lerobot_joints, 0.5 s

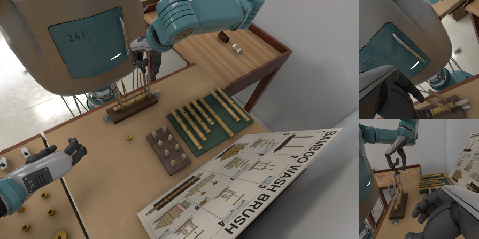R joints 97 59 -109 93 151 -71 -40, 375 -204 133, -71 27 -65, 35 94 0, 28, tips 15 26 124, 24 68 126, 6 68 125. L joints 85 31 -73 120 115 -92 -70, 299 82 165, 8 -1 -100, 94 32 7, 8, tips 15 -31 124, 16 -63 126, 7 -44 74. Torso joints 263. Base. Camera 678 -138 586, -39 39 -84, 60 79 9
{"right_j1.pos": 97.2, "right_j2.pos": 58.8, "right_j3.pos": -108.7, "right_j4.pos": 93.4, "right_j5.pos": 150.7, "right_j6.pos": -71.1, "right_j7.pos": -40.2, "right_grip.pos": 29, "right_thumb_x.pos": 15.1, "right_thumb_y.pos": 25.5, "right_thumb_z.pos": 124.0, "right_index_x.pos": 23.9, "right_index_y.pos": 68.0, "right_index_z.pos": 125.5, "right_middle_x.pos": 6.0, "right_middle_y.pos": 68.0, "right_middle_z.pos": 125.1, "left_j1.pos": 85.0, "left_j2.pos": 30.8, "left_j3.pos": -73.0, "left_j4.pos": 120.5, "left_j5.pos": 115.1, "left_j6.pos": -92.3, "left_j7.pos": -70.0, "left_grip.pos": 8, "left_thumb_x.pos": 15.5, "left_thumb_y.pos": -30.7, "left_thumb_z.pos": 124.2, "left_index_x.pos": 15.8, "left_index_y.pos": -63.3, "left_index_z.pos": 125.6, "left_middle_x.pos": 6.6, "left_middle_y.pos": -43.8, "left_middle_z.pos": 74.3, "t1.pos": 263.3, "forward.pos": 0.0, "left.pos": 0.0, "turn_left.pos": 0.0}

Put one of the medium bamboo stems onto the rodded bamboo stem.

{"right_j1.pos": 97.3, "right_j2.pos": 58.9, "right_j3.pos": -108.7, "right_j4.pos": 93.5, "right_j5.pos": 150.7, "right_j6.pos": -71.1, "right_j7.pos": -40.1, "right_grip.pos": 29, "right_thumb_x.pos": 15.1, "right_thumb_y.pos": 25.6, "right_thumb_z.pos": 124.0, "right_index_x.pos": 23.8, "right_index_y.pos": 67.6, "right_index_z.pos": 125.5, "right_middle_x.pos": 5.9, "right_middle_y.pos": 67.7, "right_middle_z.pos": 125.1, "left_j1.pos": 77.4, "left_j2.pos": 55.9, "left_j3.pos": -68.6, "left_j4.pos": 117.7, "left_j5.pos": 112.6, "left_j6.pos": -83.3, "left_j7.pos": -67.5, "left_grip.pos": 0, "left_thumb_x.pos": 15.9, "left_thumb_y.pos": -38.4, "left_thumb_z.pos": 122.1, "left_index_x.pos": 16.3, "left_index_y.pos": -53.7, "left_index_z.pos": 123.0, "left_middle_x.pos": 6.3, "left_middle_y.pos": -43.7, "left_middle_z.pos": 71.6, "t1.pos": 262.8, "forward.pos": 0.0, "left.pos": -0.1, "turn_left.pos": 0.0}
